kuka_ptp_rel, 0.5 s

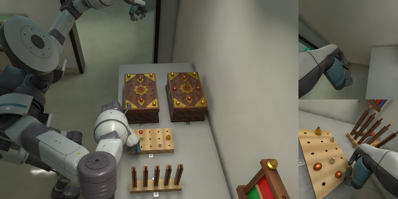R joints 145 41 -122 138 -113 98 -29, 557 -178 42, 0 0 -100, 58 -82 0, 11, tips 24 36 133, 26 80 135, 9 54 93. L joints 151 83 -83 112 70 -103 60, 623 557 375, -1 0 -100, -77 -64 1, 10, tips 24 -37 133, 26 -79 135, 9 -54 93. Torso joints 289. Base. Camera 587 -807 1130, 6 66 -74, 100 -6 2

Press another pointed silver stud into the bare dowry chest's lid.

R: PTP_REL {A1 -0.02, A2 0.00, A3 -0.02, A4 -0.08, A5 -0.01, A6 -0.05, A7 -0.07}
R: GRIP(3.3)
R: SET_thumb({thumb_x 0.3, thumb_y 3.8, thumb_z 0.3})
R: SET_index({index_x 1.1, index_y -5.9, index_z 0.1})
L: PTP_REL {A1 -0.04, A2 -0.06, A3 -0.04, A4 -0.07, A5 -0.02, A6 0.03, A7 0.01}
L: GRIP(10.3)
